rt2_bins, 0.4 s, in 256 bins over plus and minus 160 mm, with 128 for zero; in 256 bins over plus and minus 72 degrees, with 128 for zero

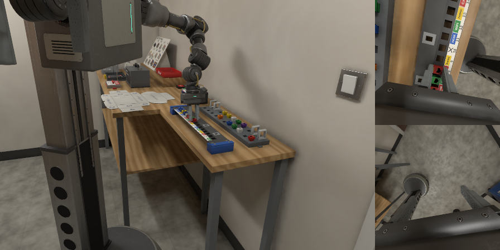R 329 -560 448, 0 0 -100, 0 -100 0, 110. L 325 320 51, 12 -17 -98, -82 -58 0, 22. Base. Camera 558 -823 479, -21 91 -37, 97 24 3

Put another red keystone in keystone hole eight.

0 128 128 128 128 128 128 0 130 132 146 129 129 128 169 128 128 128
